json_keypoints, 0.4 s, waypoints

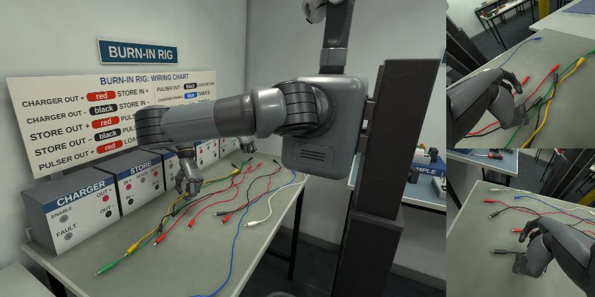R 462 -367 62, 9 -32 -94, -90 37 -21, 12, tips 17 26 108, 26 66 109, 6 44 75, -13 40 67. L 452 162 57, 19 26 -95, 97 -22 13, 13, tips 18 -26 108, 26 -66 109, 6 -44 75, -13 -40 67. Base. Camera -53 717 495, 49 -80 -33, -85 -52 0
{"right": {"points": [450.4, -328.4, 175.5, 476.2, -372.6, 65.7, 447.0, -360.5, 58.8], "thumb": [17.3, 26.3, 107.7], "index": [25.7, 66.4, 109.0], "middle": [5.6, 43.8, 75.2], "ring": [-13.1, 39.9, 67.1]}, "left": {"points": [429.7, 131.1, 171.0, 468.1, 158.2, 59.4, 436.2, 165.3, 55.0], "thumb": [17.6, -25.8, 107.7], "index": [25.7, -66.4, 109.0], "middle": [5.6, -44.2, 75.0], "ring": [-13.1, -40.4, 67.1]}, "base": [0.0, 0.0, 0.000]}

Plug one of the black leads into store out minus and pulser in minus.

{"right": {"points": [466.0, -335.8, 164.0, 480.5, -387.3, 55.4, 455.0, -369.1, 48.1], "thumb": [17.3, 26.6, 107.3], "index": [25.6, 66.8, 109.3], "middle": [5.6, 43.8, 75.4], "ring": [-13.1, 39.9, 66.9]}, "left": {"points": [442.1, 118.2, 161.8, 474.4, 154.6, 50.9, 441.7, 155.4, 46.5], "thumb": [17.5, -26.3, 107.0], "index": [25.8, -66.7, 108.2], "middle": [5.6, -44.3, 75.0], "ring": [-13.1, -40.4, 67.2]}, "base": [0.1, 0.0, 0.000]}
